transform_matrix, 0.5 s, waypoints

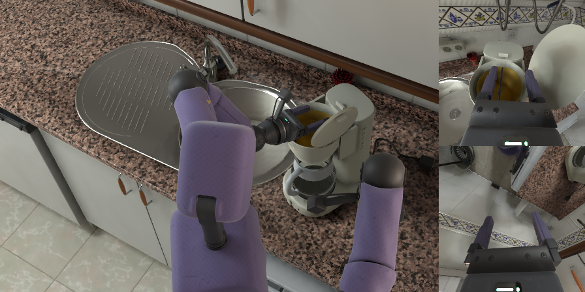R 277 2 643, 0 0 -100, 0 100 0, 68. L 255 468 396, 86 44 -26, 46 -89 -1, 48. Camera 75 -519 1625, -3 60 -80, 99 -8 -10
right matrix: -1.000 0.000 -0.001 0.277 0.000 1.000 -0.001 0.002 0.001 -0.001 -1.000 0.643; gripper: 0.068
left matrix: 0.231 0.459 0.858 0.255 0.112 -0.889 0.445 0.468 0.967 -0.007 -0.257 0.396; gripper: 0.048

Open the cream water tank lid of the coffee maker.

right matrix: -1.000 0.000 -0.002 0.279 0.000 1.000 -0.002 0.003 0.002 -0.002 -1.000 0.642
left matrix: 0.232 0.460 0.857 0.317 0.112 -0.888 0.446 0.526 0.966 -0.007 -0.258 0.367
